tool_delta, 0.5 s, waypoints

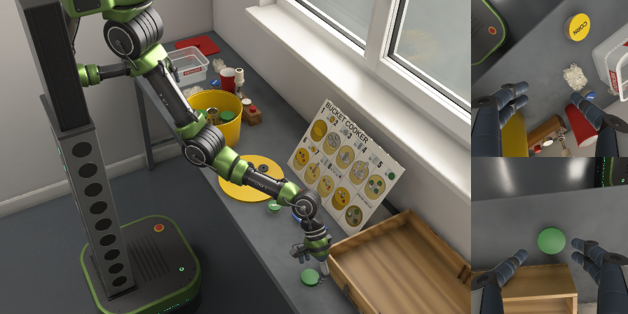R 226 1289 892, -1 100 0, -47 0 88, 68, tips 0 -43 146, 12 42 147, -12 42 147. L -266 1234 1770, 27 94 22, 22 -29 93, 65, tips 0 41 145, 12 -40 147, -12 -40 147. Base. Camera 2152, 0 68 73, 100 1 0

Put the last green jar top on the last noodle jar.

R501501546500500501508t500497500i500503500m500504500 L500500500500500500501t500500500i500500500m500500500 B500500500
